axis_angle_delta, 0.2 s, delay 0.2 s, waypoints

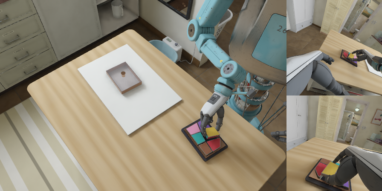R 423 -129 879, 43 30 -85, 78 -60 18, 27, tips 15 17 124, 15 75 125, 7 44 64. L 308 69 939, -21 -85 -49, -93 2 36, 96, tips 15 12 123, 21 -106 124, 4 -106 125. Base. Camera 879 -169 1667, -50 -26 -82, -46 89 0

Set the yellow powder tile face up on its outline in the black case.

right position: 0.1 -0.2 -0.4; rotation: -0.22 0.46 -0.86 0.7; gripper: 1.3; thumb: 0.0 0.7 -0.1; index: 0.0 -0.6 -0.1; middle: 0.0 0.0 0.0
left position: 0.0 0.0 0.0
base: 0.0 0.0 0.0
